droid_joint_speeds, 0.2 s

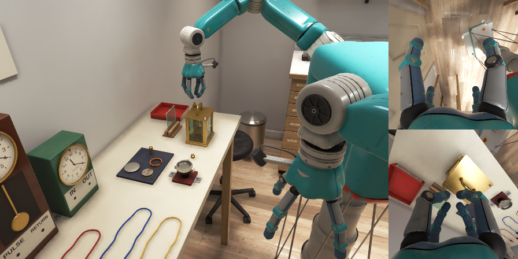R joints 121 62 -130 93 -53 63 146, 494 -317 184, 0 1 -100, 42 91 1, 21, tips 0 -17 123, 17 0 123, 0 17 123, -17 0 123. L joints 81 98 -61 135 -67 91 -9, 299 340 234, 0 0 -100, 40 -91 0, 126, tips 0 73 123, 73 0 123, 0 -73 123, -73 0 123. Torso joints 505. Base. Camera 473 663 604, 2 -86 -51, -100 -1 -3

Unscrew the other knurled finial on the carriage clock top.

[0.01, 0.14, -0.17, 0.00, -0.01, -0.08, 0.48, 0.84, 0.000, 0.000, 0.000, 0.000, 0.000, 0.000, 0.000, 0.000, 0.000, 0.000, 0.000, 0.000, 0.00, -0.01, 0.00, 0.00, 0.00, 0.01, 0.01, 0.00, 0.000, 0.000, 0.000, 0.000, 0.000, 0.000, 0.000, 0.000, 0.000, 0.000, 0.000, 0.000, 0.000, 0.000, 0.000, 0.00]
